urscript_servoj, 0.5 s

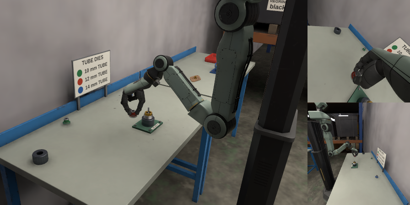R joints 12 -7 133 18 -93 -24, 471 -4 137, 0 0 -100, 95 32 0, 14, tips 19 36 149, 31 69 151, 8 71 150, -13 52 68. Torso joints 748. Camera -111 955 684, 41 -82 -41, -88 -47 6
servoj([0.2170, -0.1161, 2.3240, 0.3164, -1.6313, -0.4231])
rq_move(223)
set_thumb([0.019, 0.036, 0.149])
set_index([0.031, 0.069, 0.151])
set_middle([0.008, 0.071, 0.150])
set_ring([-0.013, 0.052, 0.068])
set_torso([0.748])

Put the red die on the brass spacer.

servoj([0.5436, -0.0364, 2.2990, 0.4206, -1.7439, -0.5555])
rq_move(254)
set_thumb([0.021, 0.048, 0.145])
set_index([0.029, 0.062, 0.148])
set_middle([0.008, 0.065, 0.148])
set_ring([-0.013, 0.051, 0.068])
